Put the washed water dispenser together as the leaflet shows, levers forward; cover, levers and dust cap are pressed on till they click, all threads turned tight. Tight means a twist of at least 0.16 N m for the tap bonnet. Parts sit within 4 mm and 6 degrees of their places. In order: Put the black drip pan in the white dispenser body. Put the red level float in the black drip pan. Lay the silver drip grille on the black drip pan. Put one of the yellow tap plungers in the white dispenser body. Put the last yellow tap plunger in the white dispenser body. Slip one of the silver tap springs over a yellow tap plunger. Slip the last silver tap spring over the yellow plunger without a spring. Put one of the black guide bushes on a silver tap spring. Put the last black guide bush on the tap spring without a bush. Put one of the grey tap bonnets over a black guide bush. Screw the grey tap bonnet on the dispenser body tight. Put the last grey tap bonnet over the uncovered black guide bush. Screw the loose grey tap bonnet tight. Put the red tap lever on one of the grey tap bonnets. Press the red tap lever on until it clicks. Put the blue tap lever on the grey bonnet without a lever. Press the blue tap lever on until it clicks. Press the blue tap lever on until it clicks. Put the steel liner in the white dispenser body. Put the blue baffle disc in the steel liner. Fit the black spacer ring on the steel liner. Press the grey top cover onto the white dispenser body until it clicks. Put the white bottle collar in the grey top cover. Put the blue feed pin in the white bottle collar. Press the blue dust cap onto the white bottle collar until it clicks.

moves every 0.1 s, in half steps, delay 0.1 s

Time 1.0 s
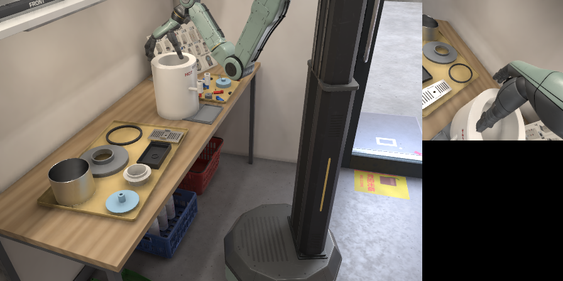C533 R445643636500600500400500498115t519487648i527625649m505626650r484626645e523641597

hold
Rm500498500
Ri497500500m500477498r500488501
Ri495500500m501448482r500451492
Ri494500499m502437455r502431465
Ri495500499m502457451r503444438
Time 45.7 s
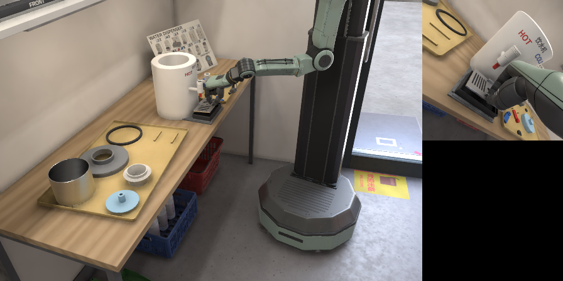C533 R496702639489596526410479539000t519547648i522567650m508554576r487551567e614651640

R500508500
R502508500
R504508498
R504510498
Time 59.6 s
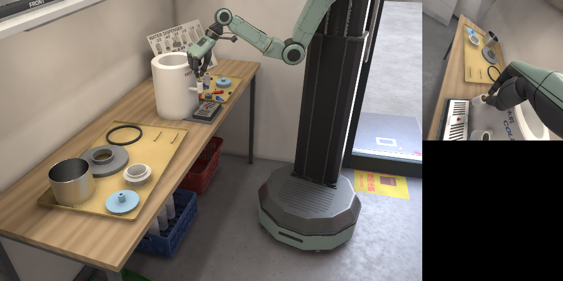C533 R482663632488599510422497437000t519544649i522567650m508554575r487552567e586645644

R500472500t500499500i500501500
R500464500t500495500i499505500m500500501r500500501
R502464506t501493500i499508500m500500502r500498505
R513466524m500499508r500499506
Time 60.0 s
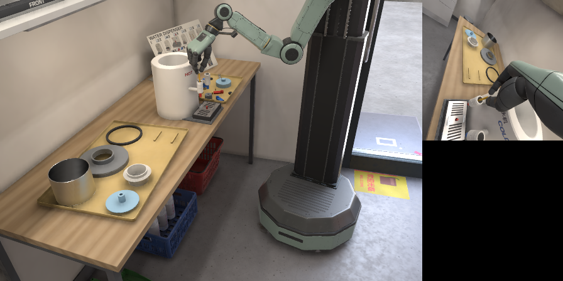C533 R482657632487599510422496437002t519541649i521570650m508554576r487552568e584644644

R523472547502500500500m500499505r500499506
R538490571504500502500m500499508r500499506
R546510589504500502500m500500506r500499505
R545530597506500504500m499500506r500499504
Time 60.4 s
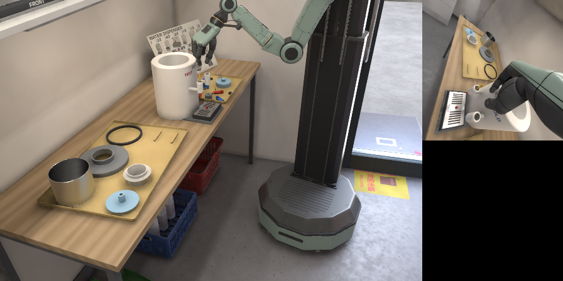C533 R488653645486598512422497437008t520536649i521576650m508552585r487549576e585645648

R537542599506500504500
R519548600508500504500m500500502
R501550600508498504500
R485554600508498504500
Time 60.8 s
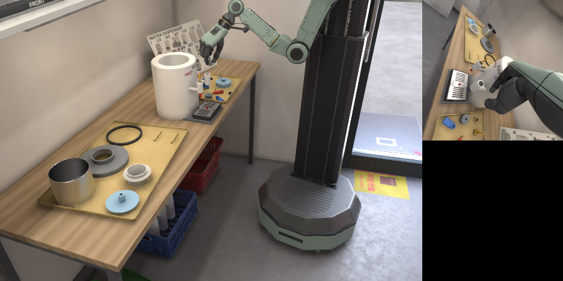C533 R494661664483597516423496437008t520536649i521576650m508552589r487549579e594647652

R473554597508500504500
R464556591508500504500
R460562585508500506500
R458566573508500506500
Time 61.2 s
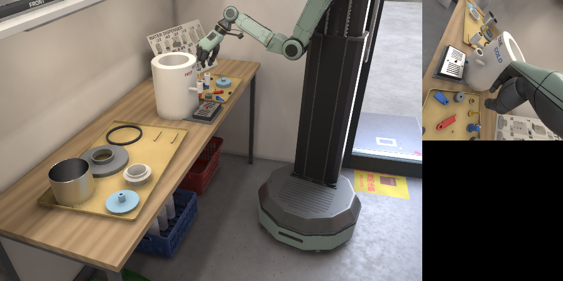C533 R488675689480596520424497436008t520536649i521576650m508552589r487549579e591646659

R460570559508500504500
R469566539506500504500
R481558521504500504500
R492544506
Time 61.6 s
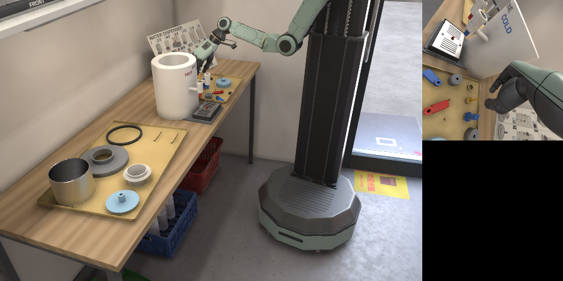C533 R480690701477594524424498435008t520536649i521576650m508552589r487549579e586643664

R498532498
R500518498
hold
hold
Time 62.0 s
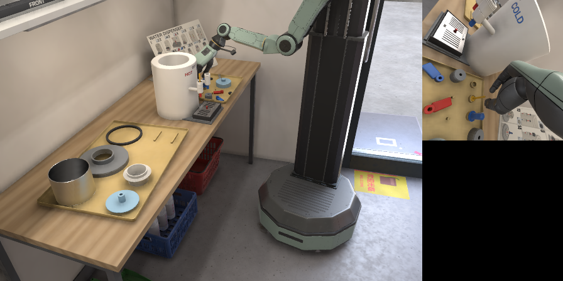C533 R479696701477594525424498435008t520536649i521576650m508552589r487549579e585642665

hold
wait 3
R500512498
R500522498
R500524498502500500500
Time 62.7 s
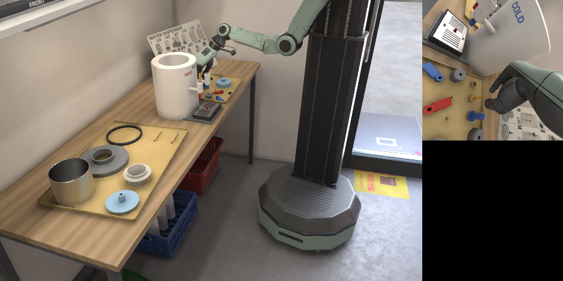C533 R479697701476594525424498435008t520536649i521576650m508552589r487549579e586642664

R500522500
R500520500
R500514500
hold
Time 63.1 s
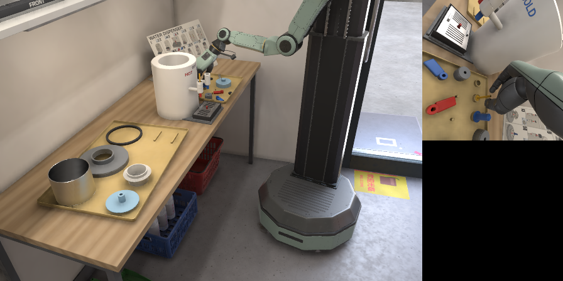C533 R479702701477594526424499435008t520536649i521576650m508552589r487549579e585643664

R500502500
R500500500
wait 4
Rt499504500i500496500
Rt499505500i500495500
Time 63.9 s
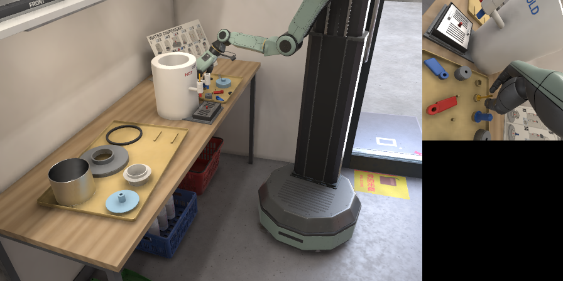C533 R479703701477594526424499435008t520536649i521576650m508552589r487549579e585643664

Rt500505500i501494500
Rt500505500i501494500
Rt500505500i501494500
Rt500505500i500494500
